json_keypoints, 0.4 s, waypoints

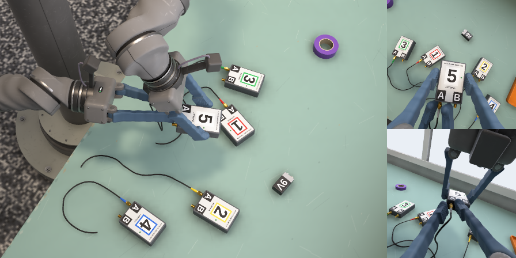R 574 -36 168, 77 63 -9, 61 -68 41, 16. L 633 -8 174, 33 27 -91, 63 -78 0, 53. Camera 952 -343 1081, -31 31 -90, 69 72 1
{"right": {"points": [482.1, -112.3, 178.4, 563.6, -24.3, 160.4, 585.3, -48.5, 175.2]}, "left": {"points": [593.2, -40.4, 283.0, 655.7, -37.0, 174.2, 609.4, 20.0, 174.2]}}

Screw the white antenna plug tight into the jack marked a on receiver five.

{"right": {"points": [482.6, -112.9, 178.0, 572.3, -36.1, 150.1, 576.4, -36.4, 185.5]}, "left": {"points": [593.1, -40.4, 283.3, 652.5, -33.2, 174.5, 612.4, 16.2, 174.5]}}
